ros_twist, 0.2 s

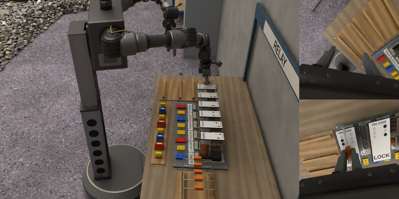R 621 -38 212, 14 -3 -99, -22 -98 0, 13. L 454 291 267, 9 4 -99, 38 -93 0, 71. Base. Camera 102 -1559 1255, 8 80 -60, 99 -12 -3

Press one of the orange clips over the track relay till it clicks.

right_twist: {linear: {x: 0.000, y: 0.000, z: 0.000}, angular: {x: 0.00, y: 0.00, z: 0.00}}
right_gripper: {position: 0.000}
left_twist: {linear: {x: 0.000, y: 0.000, z: 0.000}, angular: {x: 0.00, y: 0.00, z: 0.00}}
left_gripper: {position: 0.071}
cmd_vel: {linear: {x: 0.000, y: 0.000}, angular: {z: 0.00}}
